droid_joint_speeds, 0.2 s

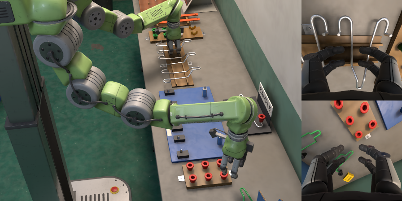R joints 18 21 35 48 133 130 60, 581 -359 120, 0 0 -100, 58 82 0, 36, tips 18 -26 147, 18 26 147, -18 26 147, -18 -26 147. L joints 34 25 17 49 142 107 22, 513 505 24, 0 9 -100, 0 100 9, 32, tips 18 24 131, 18 -24 131, -18 -24 131, -18 24 131. Torso joints 774. Base. Camera 261 -1222 1179, 5 76 -65, 99 -11 -4

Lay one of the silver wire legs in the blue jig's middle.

[0.00, 0.00, 0.00, 0.00, 0.00, 0.00, 0.00, 0.71, 0.000, 0.000, 0.000, 0.000, 0.000, 0.000, 0.000, 0.000, 0.000, 0.000, 0.000, 0.000, 0.00, 0.04, -0.05, -0.04, 0.03, -0.07, 0.03, 0.79, 0.000, -0.005, 0.000, 0.000, 0.015, 0.000, 0.000, 0.015, 0.000, 0.000, -0.015, 0.000, 0.000, 0.000, 0.000, 0.00]
